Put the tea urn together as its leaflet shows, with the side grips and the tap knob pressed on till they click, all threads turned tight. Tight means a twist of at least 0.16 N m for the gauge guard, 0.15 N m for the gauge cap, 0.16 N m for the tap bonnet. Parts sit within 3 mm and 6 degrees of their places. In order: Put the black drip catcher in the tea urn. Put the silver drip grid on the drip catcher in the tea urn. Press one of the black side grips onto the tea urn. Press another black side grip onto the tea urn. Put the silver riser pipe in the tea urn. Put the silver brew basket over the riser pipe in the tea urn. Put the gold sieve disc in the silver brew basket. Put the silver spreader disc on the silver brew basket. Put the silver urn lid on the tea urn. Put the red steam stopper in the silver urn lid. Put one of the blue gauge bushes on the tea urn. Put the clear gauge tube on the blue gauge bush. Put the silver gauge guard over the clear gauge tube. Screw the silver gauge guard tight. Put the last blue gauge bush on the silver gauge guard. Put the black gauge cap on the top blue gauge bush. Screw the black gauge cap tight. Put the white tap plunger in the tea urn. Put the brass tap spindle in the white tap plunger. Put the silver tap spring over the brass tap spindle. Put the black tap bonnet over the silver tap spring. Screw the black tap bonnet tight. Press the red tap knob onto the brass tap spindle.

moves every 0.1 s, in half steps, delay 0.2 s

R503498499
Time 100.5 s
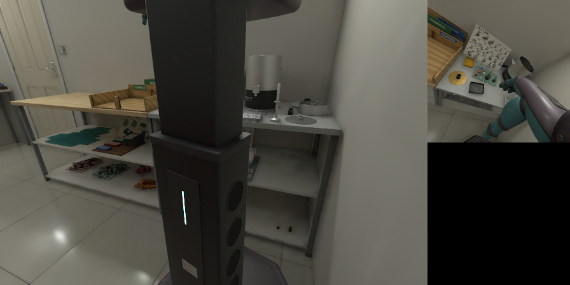C522 R441462484500600500557500582096t515488623i521606624m504606625r487607622l472604602e467361397

hold
Ri501500500r500489501l500498501
Ri502500500m501500500r500458494l502476507
Rm502500500r502437467l506446496
Rm502500500r503452448l507440467
Ri501500500l505464455
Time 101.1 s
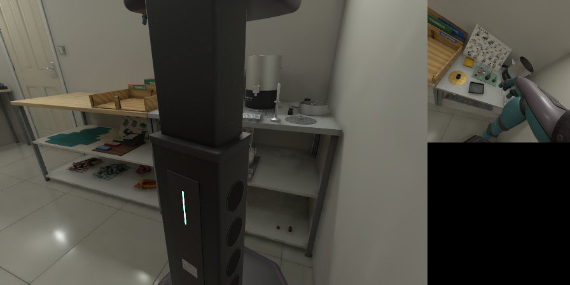C522 R442462484500600500557500582096t515488623i523605624m505606625r487574619l473587608e467361397

Rl501491467
Rl500501486
Rr500500498l500501496
Rr500500496l500501497
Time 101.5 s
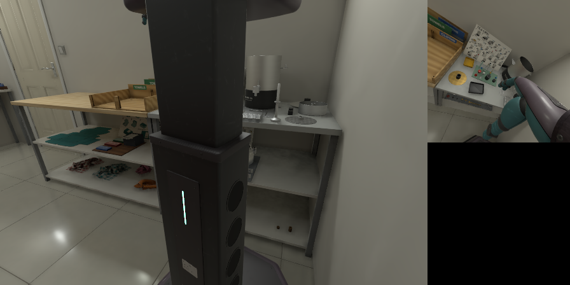C522 R442462484500600500557500582096t515488623i524605624m506606625r490540571l479538564e467361397

Rr500500498e512496515
Rr500500498e519494524
hold
hold
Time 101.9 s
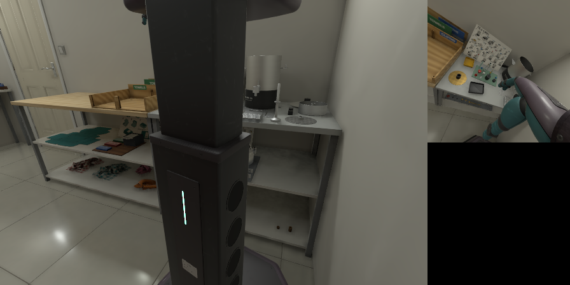C522 R441462484500600500557500582096t515488623i524605624m506606625r490540568l478539560e467361397

hold
hold
hold
B500503501
B500509502
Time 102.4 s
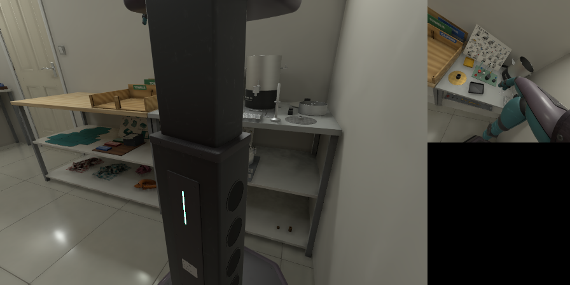C522 R442462484500600500557500582096t515488623i524605624m506606625r490540567l478539560e470360400

B500516504
B500523507
B500530509
R501500498 B500536511
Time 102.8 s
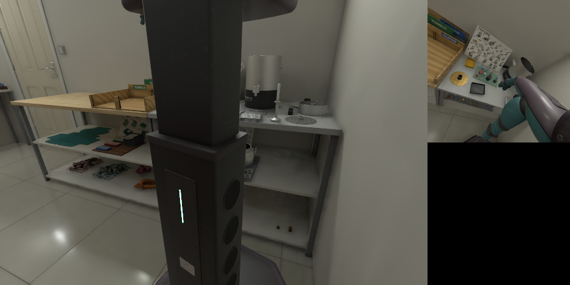C522 R438462486500600500557500582096t515488623i524605624m506606625r490540567l478539560e466360402

B500541512
B500546513
B500551514
B500555516
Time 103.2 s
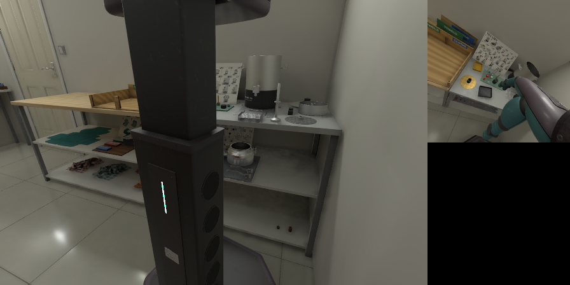C522 R421462492500600500554500584096t515488623i524605624m506606625r490540567l478539560e452360409

B500557517
B500559517
B500560517
B500560517
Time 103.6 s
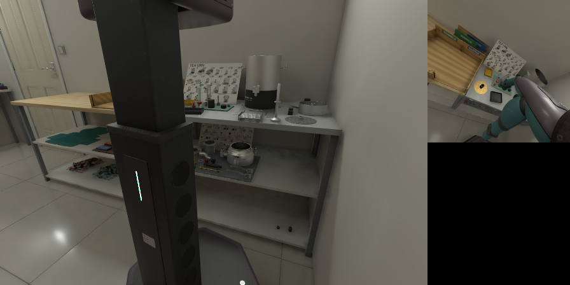C522 R396462502500600500550500586096t515488623i524605624m506606625r490540567l478539560e431360420

B500559517
B500558517
B500555517
B500552515
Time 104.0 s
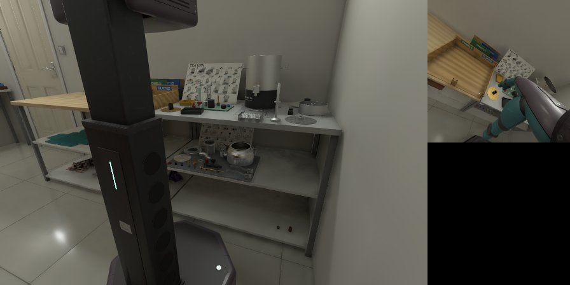C522 R367462510500600500546500589096t515488623i524605624m506606625r490540567l478539560e407360430

B500548514
B500543513
B501538511
B501532509
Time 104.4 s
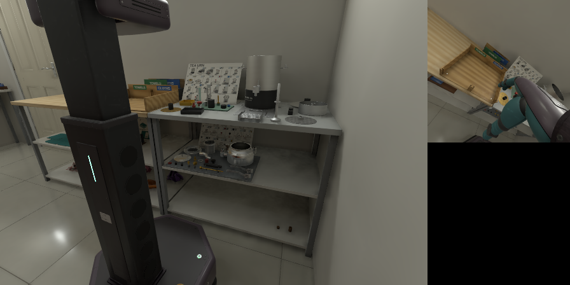C522 R341462517500600500541500591096t515488623i524605624m506606625r490540567l478539560e385360438

B500525507
B500518505
B500512504
hold
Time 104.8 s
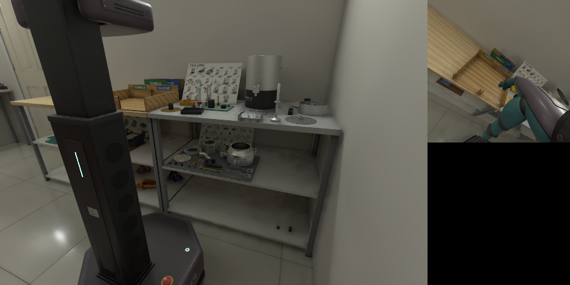C522 R325462520500600500539500592096t515488623i524605624m506606625r490540567l478539560e371360443

hold
hold
hold
hold
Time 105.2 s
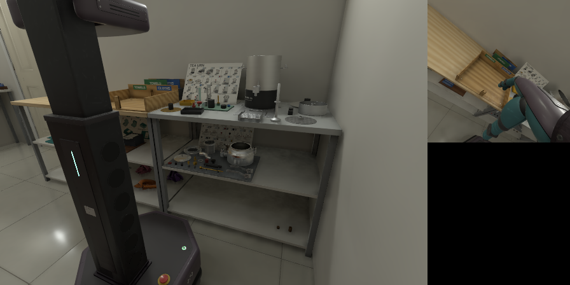C522 R322462521500600500538500592096t515488623i524605624m506606625r490540567l478539560e368360444

hold
R503504499
R503512499e497514501
R503524499e497528501
